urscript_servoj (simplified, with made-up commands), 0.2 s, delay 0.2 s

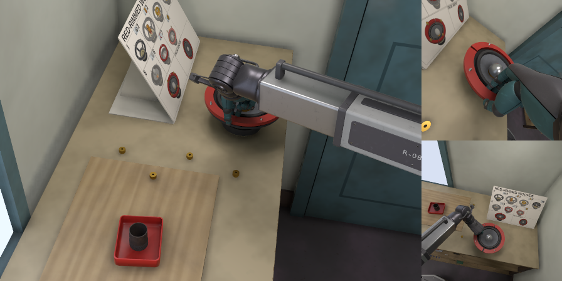R joints 12 84 160 -33 -81 87, 678 -226 106, 0 7 -100, -8 -99 -7, 19, tips 15 30 122, 24 63 123, 5 64 122, -8 29 64, -17 31 56. Torso joints 703. Base. Camera 383 818 1059, 23 -68 -70, -92 -37 7
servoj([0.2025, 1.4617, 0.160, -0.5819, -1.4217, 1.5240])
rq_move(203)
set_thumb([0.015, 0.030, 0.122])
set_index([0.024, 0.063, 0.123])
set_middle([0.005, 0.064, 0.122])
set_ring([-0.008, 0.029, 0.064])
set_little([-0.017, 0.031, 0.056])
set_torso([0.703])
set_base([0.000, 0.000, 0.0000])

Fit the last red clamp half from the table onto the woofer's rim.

servoj([0.2017, 1.4596, 0.161, -0.5825, -1.4197, 1.5267])
rq_move(201)
set_thumb([0.014, 0.028, 0.122])
set_index([0.024, 0.064, 0.123])
set_middle([0.005, 0.065, 0.122])
set_ring([-0.009, 0.029, 0.064])
set_little([-0.018, 0.031, 0.056])
